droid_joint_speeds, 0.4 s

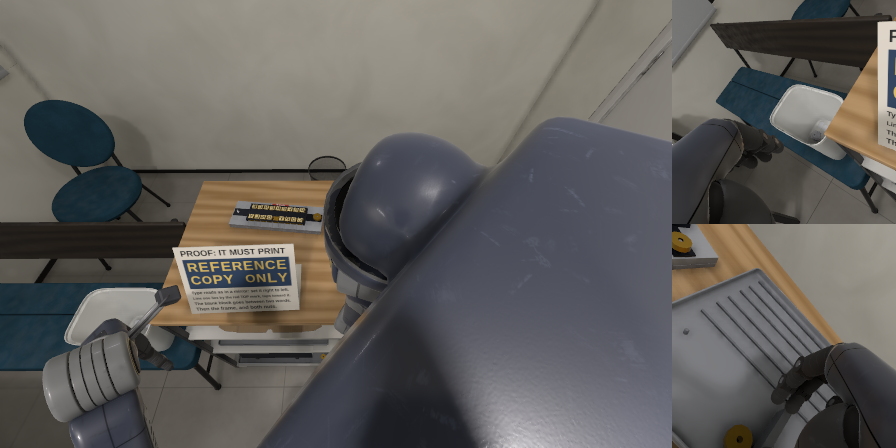R joints 80 8 19 85 30 -74 -62, 144 -588 67, 1 0 -100, 76 -65 0, 36, tips 15 21 124, 24 72 125, 6 72 125, -10 40 66, -21 39 59. L joints -34 17 -6 108 -21 -95 33, 429 3 230, 0 0 -100, -100 0 0, 96, tips 15 12 123, 21 -106 124, 4 -106 125, -13 -107 122, -28 -104 102. Torso joints 720. Base. Head -62 54. Camera 66 -67 772, 27 -52 -81, -88 -47 0

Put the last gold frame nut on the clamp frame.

[0.05, 0.02, 0.04, -0.07, 0.02, 0.00, -0.13, 0.62, 0.000, 0.000, 0.000, 0.000, 0.000, 0.000, 0.000, 0.000, 0.000, 0.000, 0.000, 0.000, 0.000, 0.000, 0.000, 0.00, 0.00, 0.00, 0.00, 0.00, 0.00, 0.00, 0.00, 0.000, 0.000, 0.000, 0.000, 0.000, 0.000, 0.000, 0.000, 0.000, 0.000, 0.000, 0.000, 0.000, 0.000, 0.000, 0.000, 0.000, 0.000, 0.000, 0.00, 0.00]
